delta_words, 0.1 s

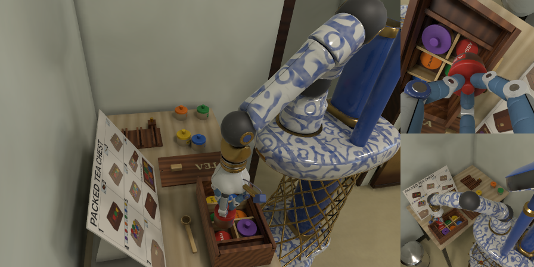R 98 607 492, 0 100 1, -99 0 -17, 10, tips 0 -12 146, 12 6 146, -11 7 146. Base. Camera 759, 3 60 80, 100 -5 0

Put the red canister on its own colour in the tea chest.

R right 1 down 2 near 1 tipaway 0 close 10t500515492i481488487m520490488
